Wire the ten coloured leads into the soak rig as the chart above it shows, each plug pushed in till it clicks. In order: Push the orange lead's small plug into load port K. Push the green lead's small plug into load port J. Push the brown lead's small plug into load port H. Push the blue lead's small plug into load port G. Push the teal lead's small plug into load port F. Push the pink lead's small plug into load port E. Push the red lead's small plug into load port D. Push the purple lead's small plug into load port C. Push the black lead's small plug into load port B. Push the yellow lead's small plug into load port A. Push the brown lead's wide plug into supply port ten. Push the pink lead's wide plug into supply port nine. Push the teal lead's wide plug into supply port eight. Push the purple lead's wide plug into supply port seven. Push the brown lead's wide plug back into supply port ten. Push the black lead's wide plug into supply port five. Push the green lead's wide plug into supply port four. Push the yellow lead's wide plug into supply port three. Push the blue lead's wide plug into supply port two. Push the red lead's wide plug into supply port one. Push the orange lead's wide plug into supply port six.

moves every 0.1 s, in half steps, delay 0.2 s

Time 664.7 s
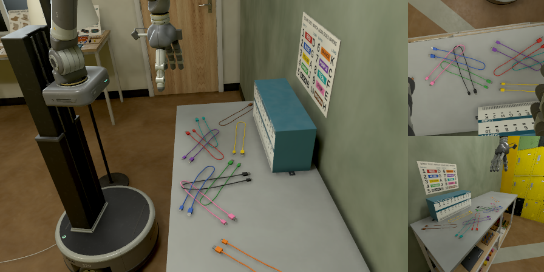C534 R464611513500600500514500599152t500408676i530590678m500590678r470590678e379530562

hold
B498500497
B493500488
B487500475
R495498498 B481501463
B476501453
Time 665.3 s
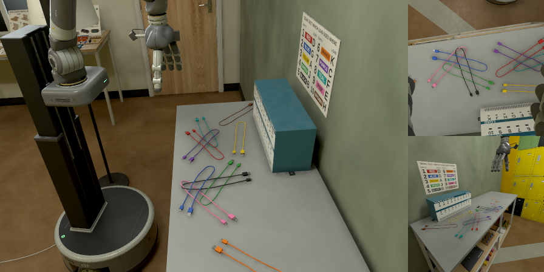C534 R460611510500600500516500599152t500408676i530590678m500590678r470590678e377530561

R496500497 B471501444
B466502437
B463502430
B462503427
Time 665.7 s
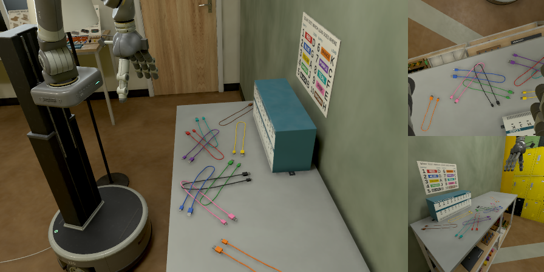C534 R435611493500600500531500595152t500408676i530590678m500590678r470590678e363530557

R500498500 B461503425
B461503427
B462503429
B464502433
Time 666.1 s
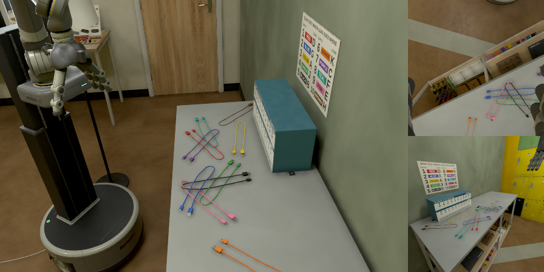C534 R393611476500600500552500585152t500408676i530590678m500590678r470590678e338530555

R502500501 B467502441
B472502448
B477501457
R503502499 B483501469
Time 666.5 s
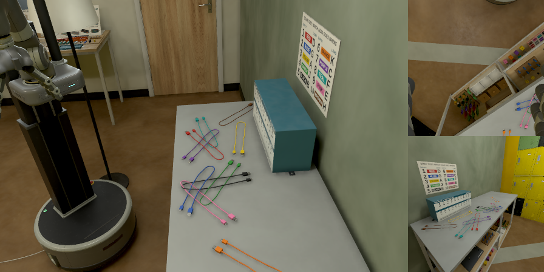C534 R354610470500600500568500573152t500408676i530590678m500590678r470590678e315530558

B489501479
R504500500 B496501490
R504500500 B502500493
B508500485
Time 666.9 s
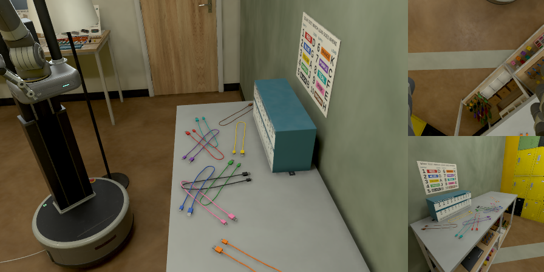C534 R337611470500600500574500567152t500408676i530590678m500590678r470590678e304530562

B514500473
B520500461
B525499450
R499500497 B530499441
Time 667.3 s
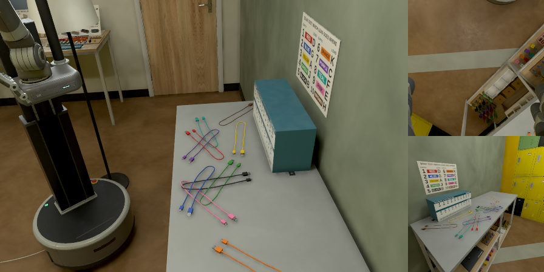C534 R333610464500600500578500563152t500408676i530590678m500590678r470590678e304530559

B534498435
R499502497 B537498429
B539498425
R498500500 B540497422
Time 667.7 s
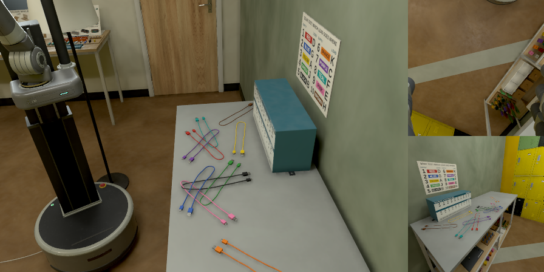C534 R313610447500600500588501548152t500408676i530590678m500590678r470590678e302530547

B541497420
B540497423
B539497425
B537497429
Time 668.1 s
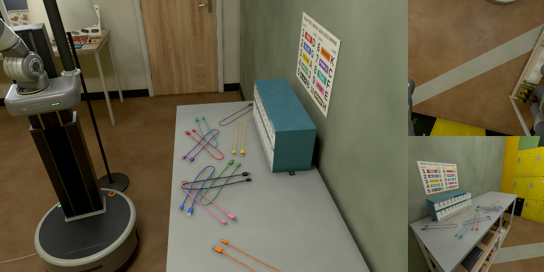C534 R283611430500600500597500526152t500408676i530590678m500590678r470590678e296530530

B533497437
B529498445
B525498455
R504498501 B520499464
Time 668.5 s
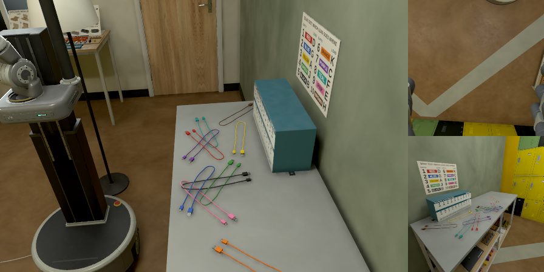C534 R254611422500600500600500505152t500408676i530590678m500590678r470590678e287530517

B514499475
B508499486
R502498501
B502499505
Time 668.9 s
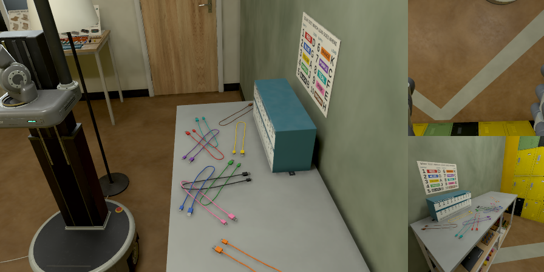C534 R240611420500600500600500495152t500408676i530590678m500590678r470590678e282530510

R503500501 B504499512
B507499518
B509499525
B512500531
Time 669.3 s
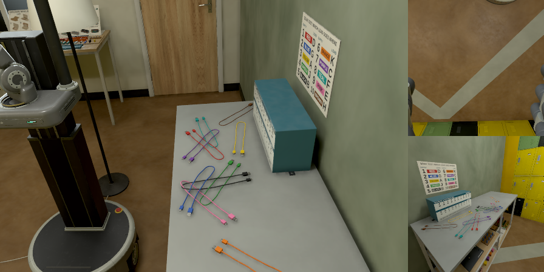C534 R243611418500600500600500497152t500408676i530590678m500590678r470590678e282530508

R502500499 B515500538
B517500543
B519500549
R502500500 B521500554
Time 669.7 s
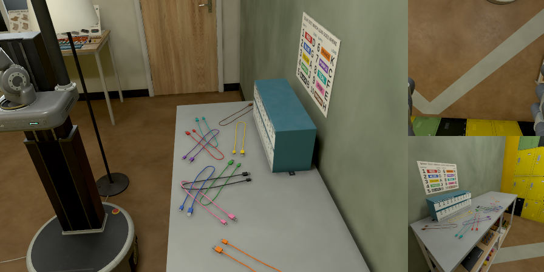C534 R257611406500600500600500507152t500408676i530590678m500590678r470590678e287530501

B523501560
B525501566
B527501570
B529502575
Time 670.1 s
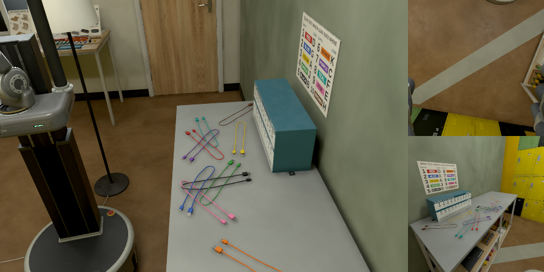C534 R283611391500600500597500523152t500408676i530590678m500590678r470590678e296530490

R502498500 B530502579
B531502580
B532503583
B533503585
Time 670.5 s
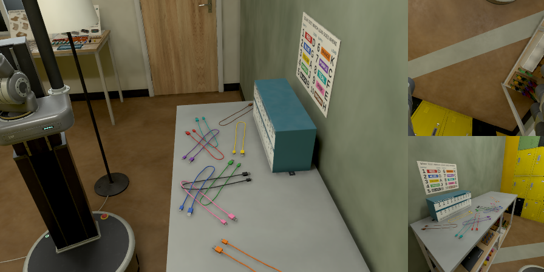C534 R321611377500600500590500543152t500408676i530590678m500590678r470590678e312530477

B533503584
B533503585
B534503586
B534503585
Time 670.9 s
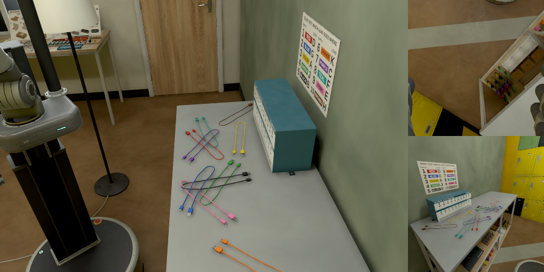C534 R367611373500600500576500565152t500408676i530590678m500590678r470590678e333530467

B534503584
B534503583
B533503580
B531503578
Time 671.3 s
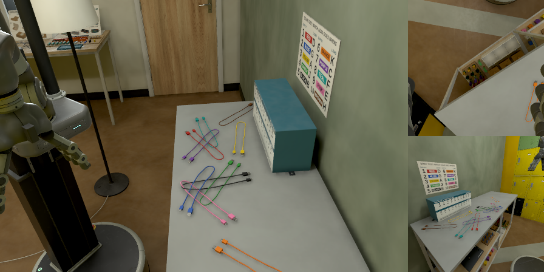C534 R414611380500600500557500582152t500408676i530590678m500590678r470590678e357530462

B530503575
B530503571
B529503567
B526503563
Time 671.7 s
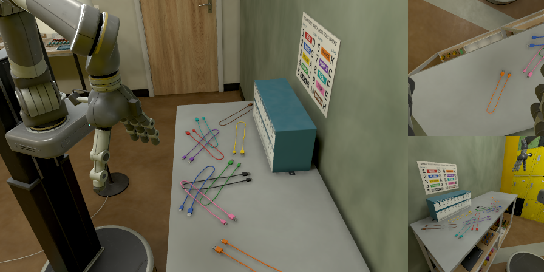C534 R455610398500600500535500594152t500408676i530590678m500590678r470590678e380530463

R498500501 B524502558
B523502553
B521502550
B519502545
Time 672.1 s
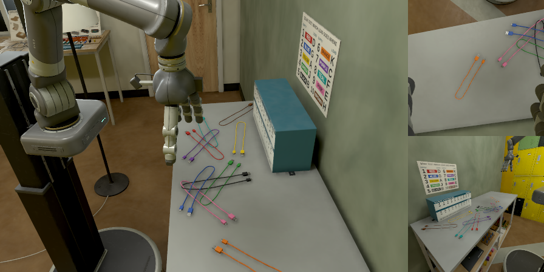C534 R484610419500600500516500599152t500408676i530590678m500590678r470590678e398530469

R497500499 B516502539
B514502534
B512502528
B509501522
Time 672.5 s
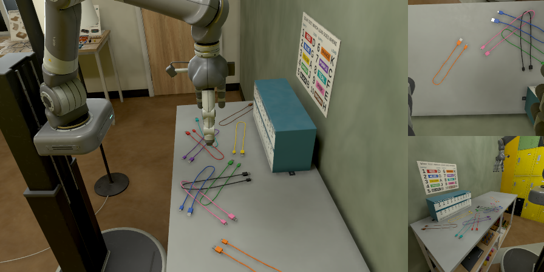C534 R502611436500600500503500600152t500408676i530590678m500590678r470590678e411530475

B506501516
R497498497 B504501512
hold
hold
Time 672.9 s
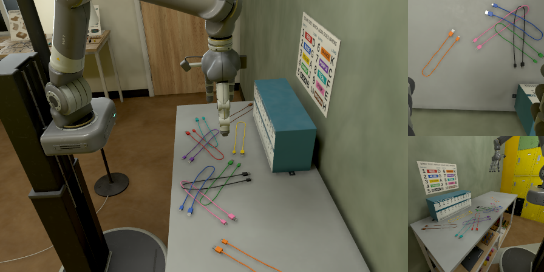C534 R509611445500600500497500600152t500408676i530590678m500590678r470590678e416530478

hold
hold
hold
hold
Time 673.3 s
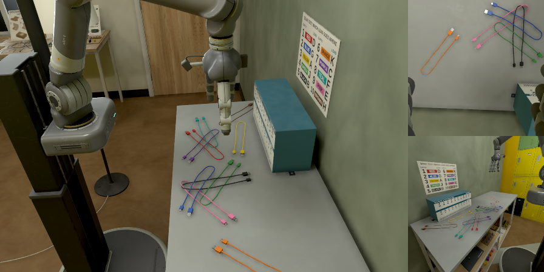C534 R509611445500600500496500600152t500408676i530590678m500590678r470590678e417530478

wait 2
Ri500502499r500502499 B500500500
Ri500511495r500511495
Ri500517491r500517491
Ri500523487r500523487
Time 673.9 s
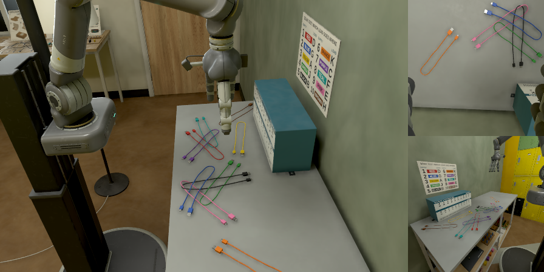C534 R510611445500600500496500600152t500408676i530591678m500590678r470591678e417530478

Ri500521487r500521487
Ri500518487r500518487
hold
hold
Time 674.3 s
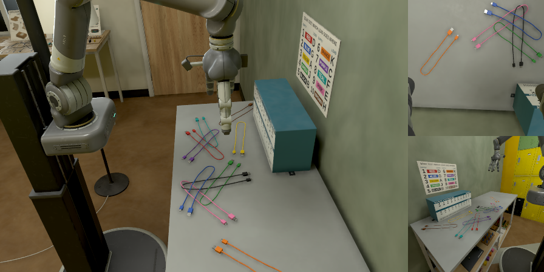C534 R510611445500600500496500600152t500407676i530615665m500590678r470615665e417530478

hold
R499514506t500509500m500492500
R499530513t500512500m500488500
R497536515t500511500m500489500
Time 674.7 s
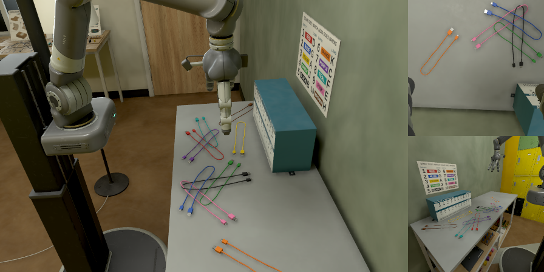C534 R510611445500600500496500600152t500408676i530623659m500590678r470623659e417530478

R498536517t500509499m500490499
R498536517t500508499m500489499
R497538515t500507500m500489500
R497538515t500506500m500488500
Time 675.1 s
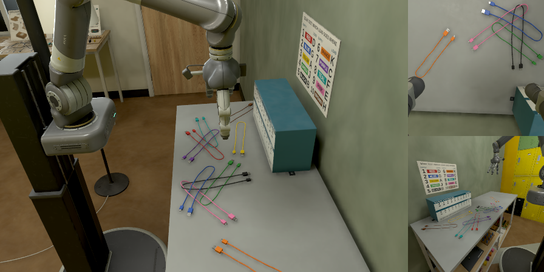C534 R509619449500600500496500600129t500422676i530623659m500574678r470623659e417530479

R497538515t500507500m500488500
R497538515t500508500m500488500
R497538515t500508499m500488500
R497536515t500508499m500488498
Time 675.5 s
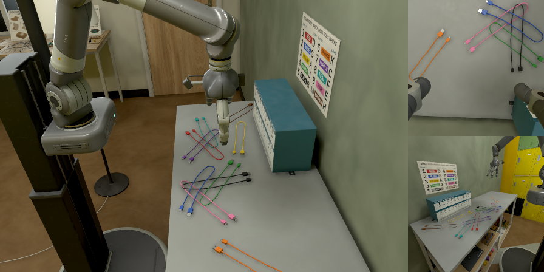C534 R508628452500600500496500600106t500430676i530623659m500559678r470623659e418530479

R498536517t500509499m500488493
R498538517t500509500m500488488
R497538515t500510500m500487484
R497538515t500510500m500489489
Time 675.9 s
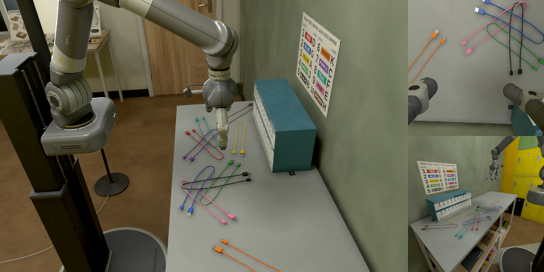C534 R508636456500600500496500600081t500439675i530623659m500543673r470623659e419531480

R497538515t500510497m500490494
R497538515t500512491m500491499
R497536515t500512487m500488500
R497532515t500513485m500489500
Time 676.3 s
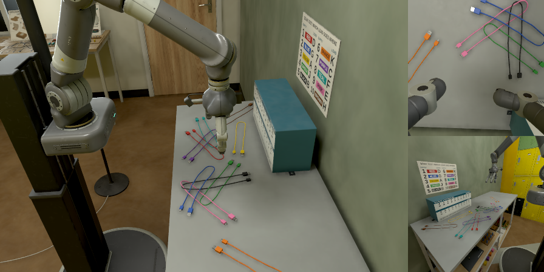C534 R507645459500600500496500600055t500451674i530623659m500529660r470623659e421532479

R499526513t500511490m500495500
R499514506t500508495m500496500
Rt500506499m500498500
Rt500505500
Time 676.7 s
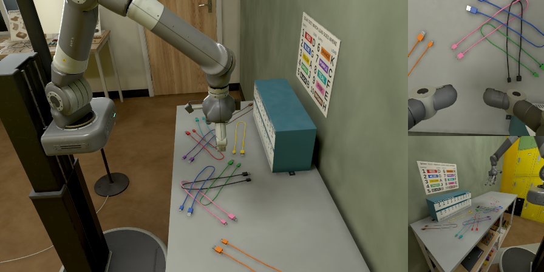C534 R507651462500600500496500600028t500467658i530623659m500519660r470623659e423533479

Rt500507501
Rt500507500
Rt500506500
Rt500505500
